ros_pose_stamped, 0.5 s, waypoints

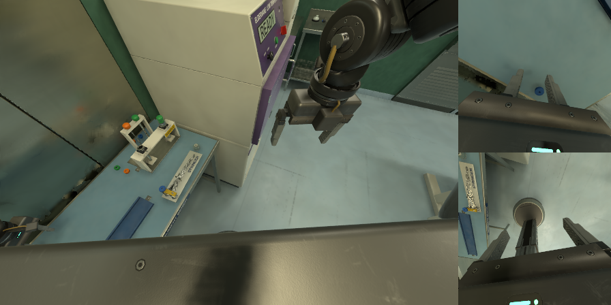R 340 -184 1337, 0 0 -100, 0 -100 0, 110. L 211 698 955, 0 0 -100, -100 4 0, 45. Camera 120 -4 1623, 55 -3 -83, -6 -100 0
right_pose: {position: {x: 0.3396, y: -0.1842, z: 1.3372}, orientation: {x: -1.000, y: 0.000, z: -0.001, w: 0.001}}
right_gripper: {position: 0.1100}
left_pose: {position: {x: 0.2111, y: 0.6981, z: 0.9550}, orientation: {x: 0.693, y: -0.721, z: 0.002, w: 0.000}}
left_gripper: {position: 0.0451}

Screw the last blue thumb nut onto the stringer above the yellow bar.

right_pose: {position: {x: 0.3401, y: -0.1843, z: 1.3370}, orientation: {x: -1.000, y: 0.001, z: -0.001, w: 0.001}}
left_pose: {position: {x: 0.1786, y: 0.7761, z: 0.9324}, orientation: {x: 0.861, y: -0.509, z: 0.002, w: -0.001}}
